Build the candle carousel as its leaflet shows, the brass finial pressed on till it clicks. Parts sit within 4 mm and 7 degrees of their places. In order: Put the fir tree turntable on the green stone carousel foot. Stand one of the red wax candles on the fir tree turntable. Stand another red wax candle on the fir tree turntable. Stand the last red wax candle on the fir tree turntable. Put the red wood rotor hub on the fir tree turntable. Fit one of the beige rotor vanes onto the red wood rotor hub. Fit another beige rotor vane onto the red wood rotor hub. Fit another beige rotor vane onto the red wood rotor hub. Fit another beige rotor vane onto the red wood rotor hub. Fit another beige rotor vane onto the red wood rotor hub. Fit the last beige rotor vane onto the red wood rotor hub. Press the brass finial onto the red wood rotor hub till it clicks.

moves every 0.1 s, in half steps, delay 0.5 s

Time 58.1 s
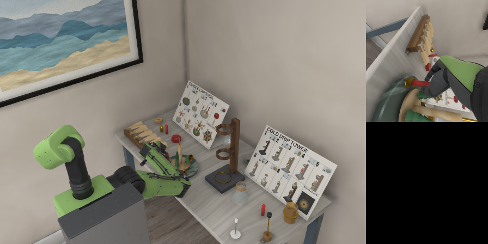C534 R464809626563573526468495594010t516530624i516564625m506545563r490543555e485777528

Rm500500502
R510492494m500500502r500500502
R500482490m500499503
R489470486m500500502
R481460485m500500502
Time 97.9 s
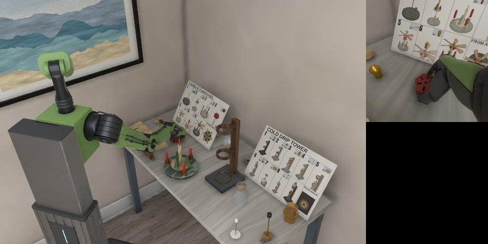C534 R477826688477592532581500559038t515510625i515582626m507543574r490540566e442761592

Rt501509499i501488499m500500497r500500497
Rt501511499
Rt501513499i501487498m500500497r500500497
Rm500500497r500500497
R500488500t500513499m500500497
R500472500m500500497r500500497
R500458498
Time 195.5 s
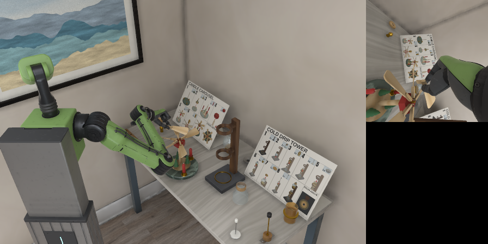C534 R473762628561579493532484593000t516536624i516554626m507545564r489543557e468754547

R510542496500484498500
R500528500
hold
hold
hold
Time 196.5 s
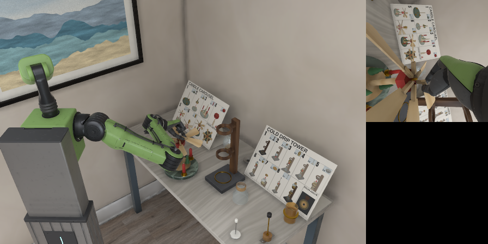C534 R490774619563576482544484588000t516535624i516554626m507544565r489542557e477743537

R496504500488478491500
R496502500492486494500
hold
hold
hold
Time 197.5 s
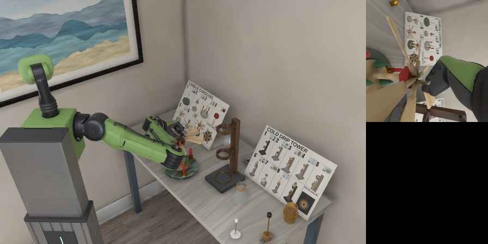C534 R489774619571569486528491596000t516535624i516554626m507544565r489542557e478739535

hold
hold
R498500500
hold
R502506498504508506500
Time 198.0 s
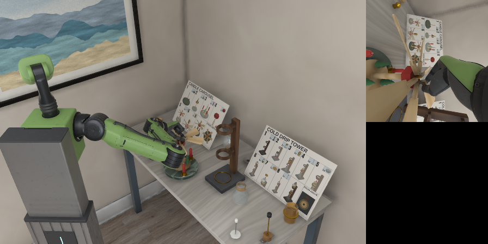C534 R489776619572569489523491597000t515535624i516554626m507544565r489542557e480736534

R504512498508514510500
R502516500506504508500
R500518500502492502500
R500510500500490500500
Rt501505499i501495498
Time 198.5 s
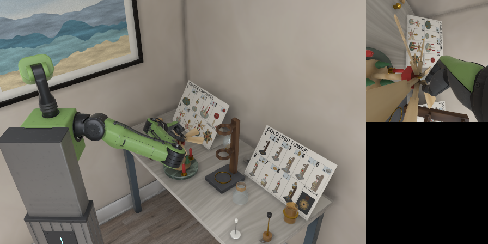C534 R489776619570570488525491596000t515535624i516554626m507544565r489542557e479737534

Rt500501500i500498500
Rt501499500i500501500
Rt501498500i500502500
Rt501496500i500503500
Rt501495500i499505500
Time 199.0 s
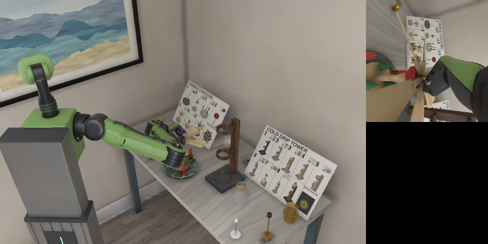C534 R489779619568573491524489596000t514536624i516554626m507544565r489542557e480734533

Rt502488500i499514499m500499503r500499504
Rt502487501i498516499m500499505r500499505
Rt503487501i499516499m500500504r501498506
Rt504489501i499512499m499501504r501499505
Rt505490501m499501503
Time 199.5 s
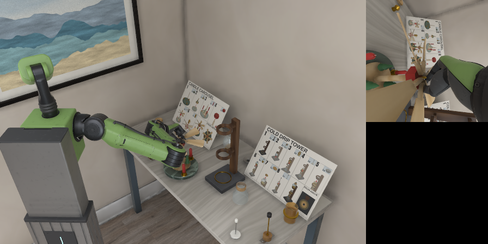C534 R489779619568573491524489596002t513533624i516555626m507545565r489542557e480734533

Rt506491501i500506501r500500502
R498498502500502500500t507492501m500500502
R494484502500510500500t508493501i500504502
R490470504500518500500i500502502
R488464505500518500500t506497501m500500501
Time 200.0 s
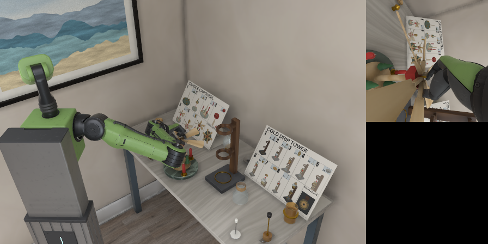C534 R490779619568572491524489596019t512523624i515569623m506544571r490540565e480734533

R490468502500514500500t501503500i500496500
R496480500t496509500i500494500m500499501
Rt495510500i500494500
Ri500496500m500500501
Rt499504500
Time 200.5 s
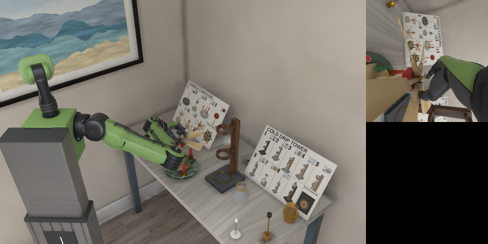C534 R488775620567573485534489593028t519516625i515573626m506544573r490540566e477742536

R498498500500502500500t500497500i500504500
R496484504498506500500t500491500i500509500
R497470514496510502500
R500468538498514508500
R507474560501518516500
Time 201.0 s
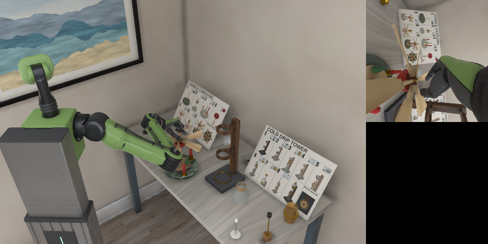C534 R488772620566573483536489592014t515526625i515567626m506543574r490540566e476744538

R513482571503518520500
R517488571503516522500
R519494557501514518500
R518498541499512514500
R511500522500506508500
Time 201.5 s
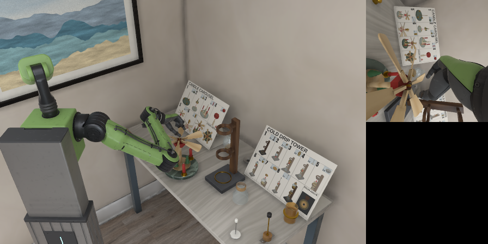C534 R487766627559577475546492588028t515517625i515576626m506544574r490540566e469754551

R502500508
hold
hold
B500500501
B500500510
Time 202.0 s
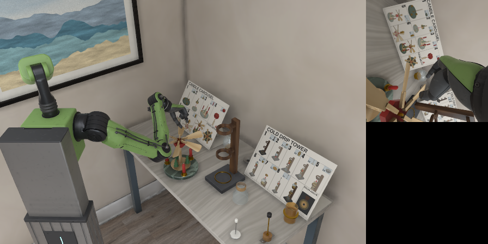C534 R491765640543585469557500582028t515517625i515576626m506544574r490540566e461756569

B500500527
B500500545
R496500502 B500500558
B500500564
B500500563
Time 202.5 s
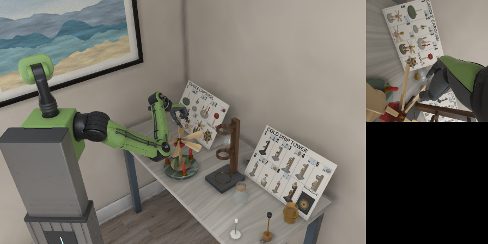C534 R490765641544585470556500583028t515517625i515576626m506544574r490540566e461756570

R500498500 B500500556
B500500543
B500500526
R502500498
hold
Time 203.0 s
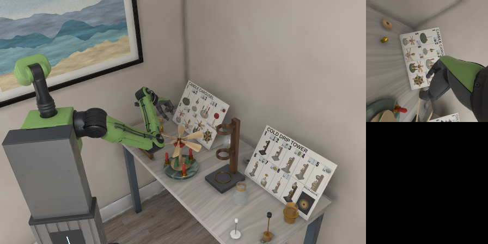C534 R464765665549585480538500592028t515517625i515576626m506544574r490540566e450756589

hold
hold
hold
R501516514506506508500
R501532528513514513500
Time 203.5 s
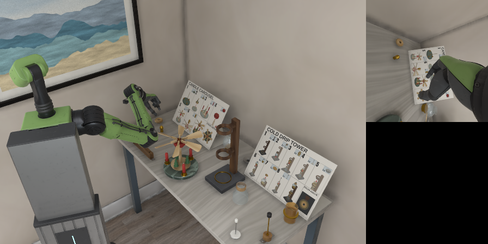C534 R452765673551585484530500595028t515517625i515576626m506544574r490540566e445756597

R502542538519518519500
R502546540521520521500
R502546540521520521500
R502542538521520521500
R500540536523522521500
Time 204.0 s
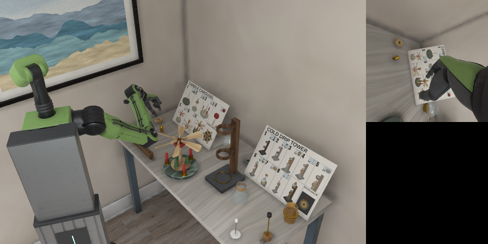C534 R452769676546588485535497594028t515517625i515576626m506544574r490540566e444757597

R500540536523522521500
R502538534521522521500
R503538532521520521500
R503538530523520521500
R503536528523522521500
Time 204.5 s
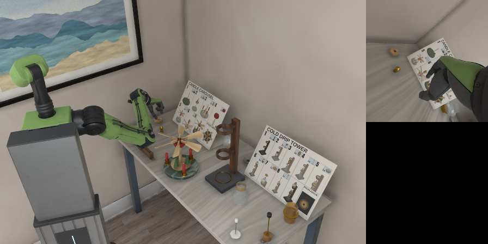C534 R452781687526597496554489584028t515517625i515576626m506544574r490540566e440759599

R505536526521522521500
R505536526521520521500
R505538524521520521500
R507536522523520521500
R509538522523520521500
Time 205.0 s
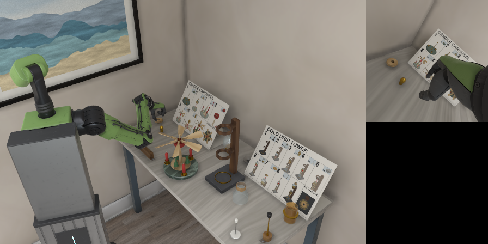C534 R452791696507599512572487569028t515517625i515576626m506544574r490540566e437760600

R509540520521520521500
R509542518521520523500
R509544518521518523500
R507546518519512519500
R505542516513506513500
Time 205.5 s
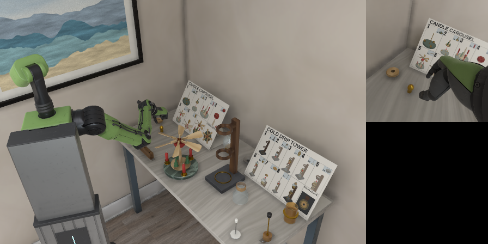C534 R453801703492595531585490551028t515517625i515576626m506544574r490540566e435761601

R502526510506504508500
hold
hold
hold
hold
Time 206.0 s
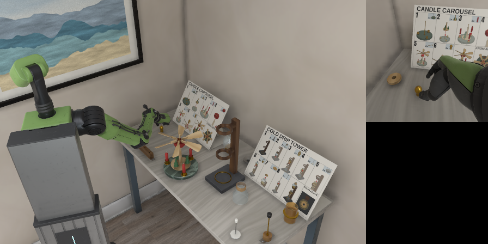C534 R454813709480586548592499539028t515517625i515576626m506544574r490540566e431761603

hold
R496512504500496500500
R494524510502492500500
R491530514502492500500
R493530514500492500500t500507500i500495500
R493524514500494500500t500508500i500494500
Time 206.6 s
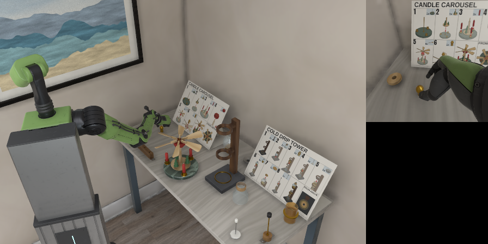C534 R454814709480585549592500538028t515517625i515576626m506544574r490540566e431761604

R494520510500494500500i500494500
R498510506t500507500i500494500
Rt500506500i500494500
Rt500506500i500494500
Rt500506499i500493499
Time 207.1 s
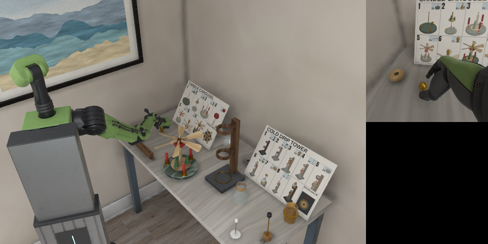C534 R453820712477585548590500544024t515520625i515574626m506544574r490540566e426758610

Rt500505498
Rt501511497i502489497m500500497r500500498
Rt502517494i503483494r500500497
Rt502518494i503482494m500500497
Rt502519494m500500497r500500497
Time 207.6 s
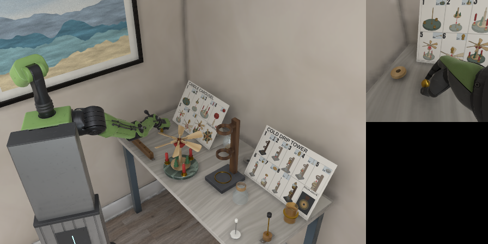C534 R452822714476585548589500545012t515528625i515567626m506544574r490540566e425756612

Rm500500497r500500497
Rt502518495m500500497
Rm500500497r500500497
hold
R498498500m500500497r500501497
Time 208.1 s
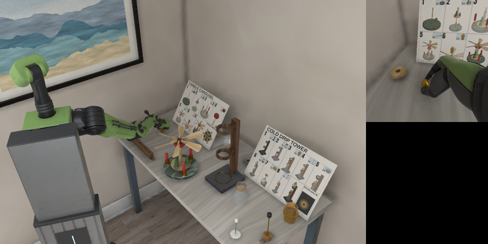C534 R452822714476585548589500545010t515530624i516565625m506544571r490540563e425756612

hold
Rm500500497
Rr500501499
hold
R500490500m500501499r500501499
R500474500500504500500
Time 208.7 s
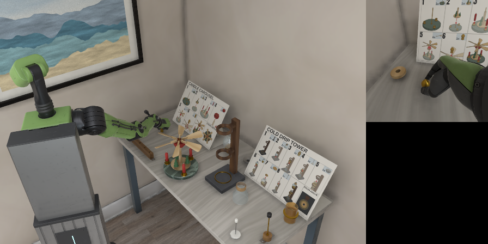C534 R452822714476585548589500545010t515530624i516565625m506544566r490541558e425757612

R500460500500506500500
R498452498500506500500
R488444495500504500500
R475436489500504500500
R463426484500504500500
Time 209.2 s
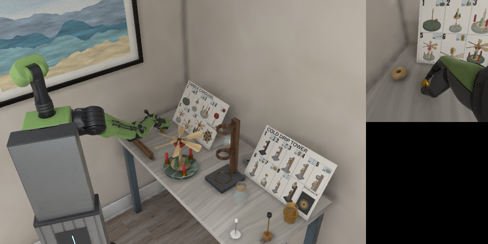C534 R452820714477585548590500544010t515530624i516565625m507545563r490542556e426758610

R455420476
R448418468500502500500
R446416462498502500500
R450416460498502500500
R454416458498502500500
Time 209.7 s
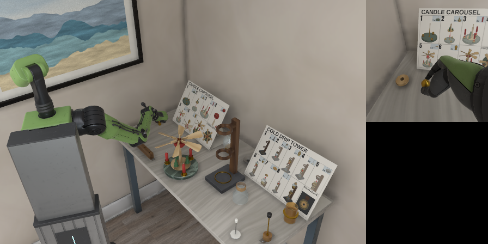C534 R448804712479585549592499540010t515530624i515565625m507545563r490542556e431761603

R456416456498504500500
R458418454
R460422454500502500500
R462426456500502502500
R468438461
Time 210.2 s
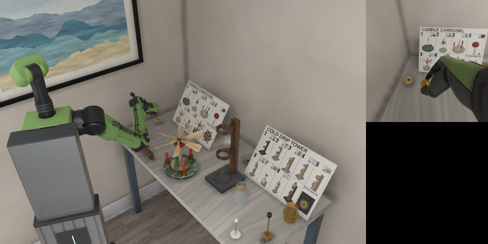C534 R436781701481585549593499538010t515530624i515565625m507545563r490542556e434764598

R473452469
R481468479
hold
hold
hold
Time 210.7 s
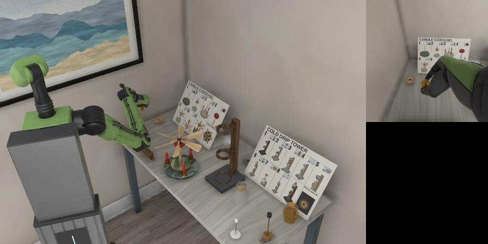C534 R426762689482585550594499535010t515530624i515565625m507545563r490542556e435763598

hold
hold
B500500493
B500500480
B500500465
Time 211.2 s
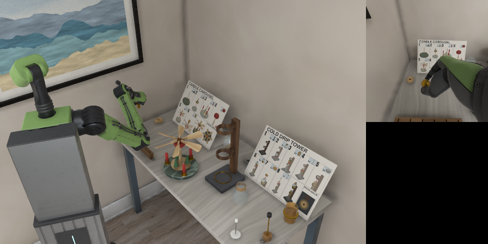C534 R424758686482585549594500535010t515530624i515565625m507545563r490542556e434762600

B500500452
R502498498 B500500441
R502500498 B500500432
R502500498502502500500 B500500427
B500500424
R500498498500500500500 B500500425
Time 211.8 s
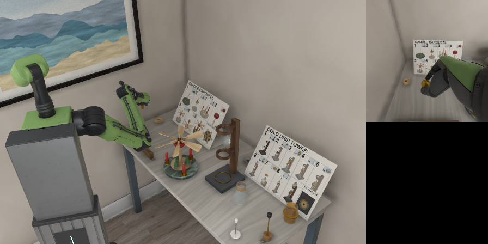C534 R435758682485585551596500529010t515530624i516565625m507545563r490542556e440762593

B500500428
B500500434
B500500442
R498500500 B500500454
B500500467
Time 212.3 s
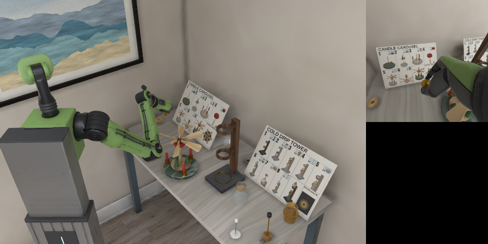C534 R472758657499585553600500502010t515530624i516565625m507545563r490542556e455762569

R498500502 B500500482
hold
R498498504
hold
hold
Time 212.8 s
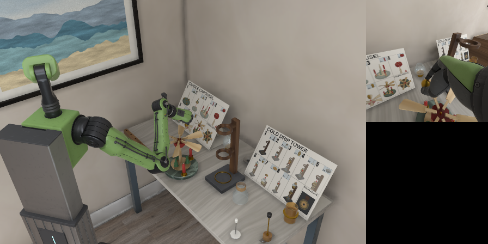C534 R497758630510585552598500482010t515530624i515565625m507545563r490542556e461762549

R500500498
hold
hold
hold
R482502493500496498500t503518494r500501500
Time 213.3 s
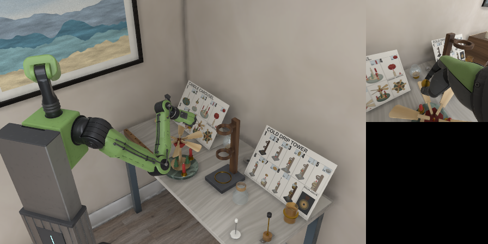C534 R499758628511585552598500480010t515530624i516565625m507545563r490542556e461762549

R463506484500492498500
R447510474500490498500
R439512471500488498500
R447520474500488498500
R463530482500490500500
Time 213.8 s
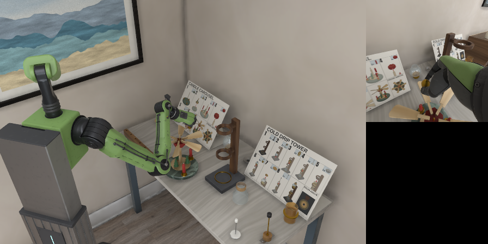C534 R497758627511585552598499481010t515530624i516565625m507545563r490542556e461763548

R482538491500492500500
R492538498500494500500
R498524500
hold
hold
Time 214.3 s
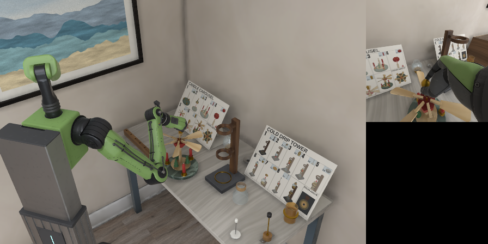C534 R485762621508584553599497490010t516530624i515565625m507545563r490543556e457768538

hold
R498504502498496500500
R498510502496494498500
R500514502
R500516500500496500500
R500518500
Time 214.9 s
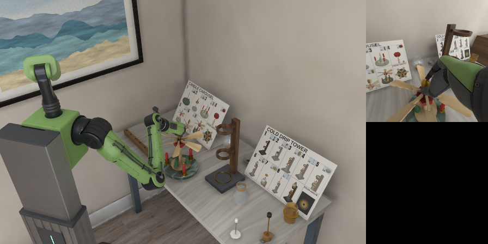C534 R484768620506584553600498493010t516530624i515565625m507545563r490543556e455769534

R500518498500496500500
R500512500
hold
hold
hold
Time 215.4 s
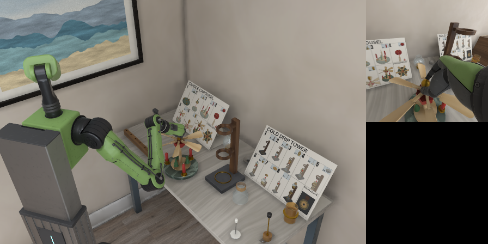C534 R484771621505585552600497497010t516530624i515565625m507545563r490543556e454770532

R498504500t503528490i505473489
R498508500t505538482i507463481
R500512500500498500500t505539481i508462480
R500514500
R500518500
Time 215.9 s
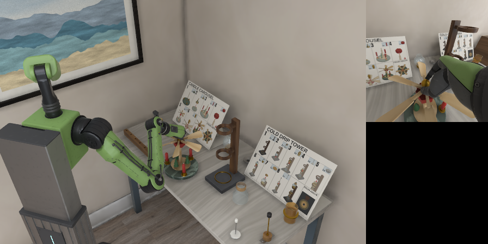C534 R484773621504585552600496498010t516530624i515565625m507545563r490543556e454770531

R502522502498498502500
R502526502t503536482
R502528500t503537482
R504528502496500502500
R504526502
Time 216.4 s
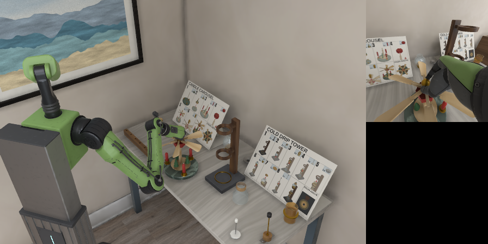C534 R483774620504585553600496499008t517532624i515565625m507545563r490543556e454770530

R504516502
R502496502i507465482
R502490502500502502500
R500484502500504502500t504535481i507466483
R500478502
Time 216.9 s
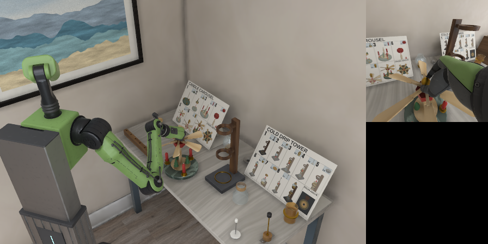C534 R483776620503585553600496500003t517535623i515562624m507545563r490543556e453771529

R498474502
R496476502504500498500
Rt505534482i507466481
Rt504531485i506468484m500500499
Rt503524490i505475489r500500499
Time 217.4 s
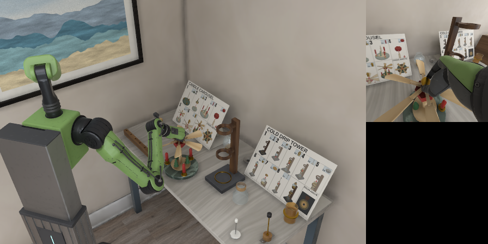C534 R484776620504586551600497498003t515535623i516561625m507545563r490543556e454771530

R500500500t502516494i503483493m500501498r499501498
Rt502514495i503485494m500500499r500500499
Rt502515495
Ri502485495m500500501
hold
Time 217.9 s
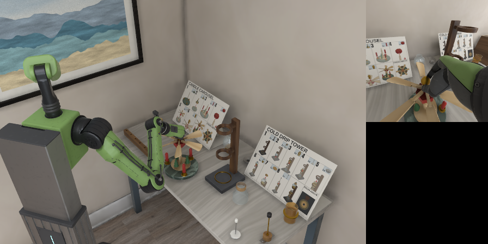C534 R484773621504585552600497497004t515535623i516561625m507545562r490543556e454770531

hold
R498504498
R498510498500498500500
R500512500
R500514502500498500500t503518494i503483494r500500501
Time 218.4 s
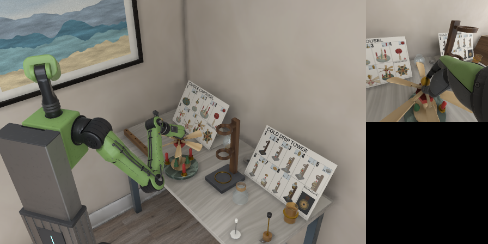C534 R484773620504585552600496497005t515533623i516561625m507545562r490543555e454770531

R500514502500498500500t502516495i502485495
R500514500500498500500
R500514500500498500500
R500516500498498500500t503519493i504481493
R500522502498498500500t503523490i504477490
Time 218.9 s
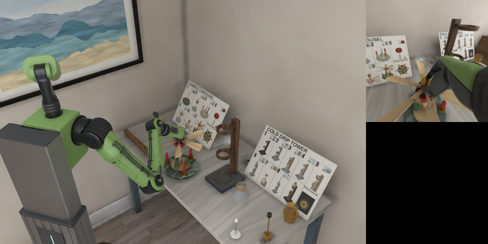C534 R484775620504585552600497499005t515534623i516561625m507545562r490543555e454771530

R502526502498498502500t503526489i505473488
R502530502496498502500t503529486i505469485
R502534502t503532484i507466483
R504536504t503533483i507465482
R504534504
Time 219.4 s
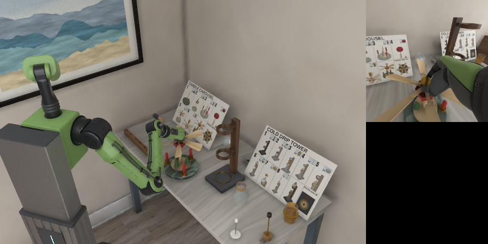C534 R483776620503585553600495501004t516535623i516562625m507546562r490543556e453771528

R502526504
R502518504494502504500
R502510504496504504500
R502504504
R502496504498504502500
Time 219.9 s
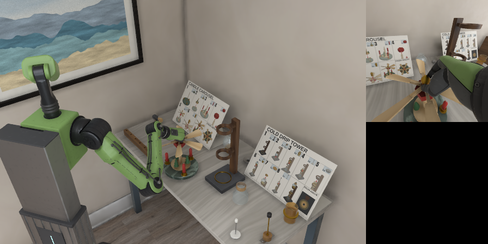C534 R483777620504584554600494502003t517536623i516562625m507546562r490543556e453771527

R500490504498504502500
hold
hold
hold
R500502500
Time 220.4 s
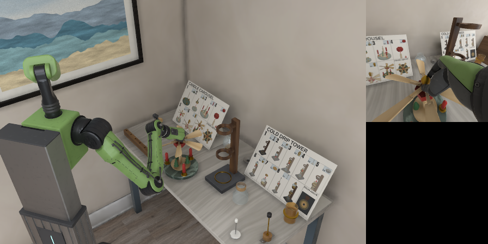C534 R483776620504585552600496500003t517536623i516561624m507546562r490543556e453771529

R500508500500498500500
R500512500
R500512500500498500500t505533482
R500514500500498500500
R502520500
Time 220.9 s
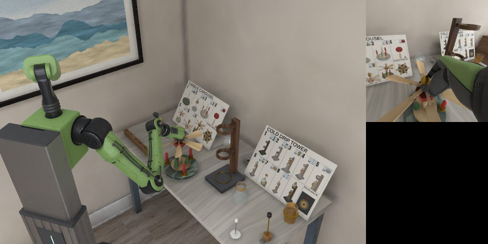C534 R483775620504585552600497499003t516536623i516561624m507546562r490543556e453771530

R502524502498498500500
R502528502
R502532504496498502500
R502536504
R502540504496498504500
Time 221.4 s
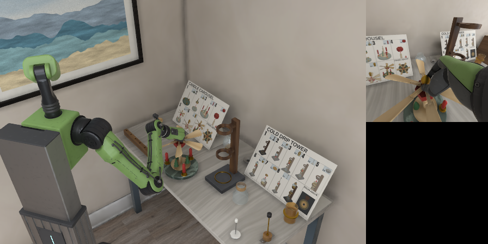C534 R483776620503585553600495501002t518536623i516561625m507546562r490543556e453771528

R502544504
R502544504
hold
R502534506
R502526506492504506500
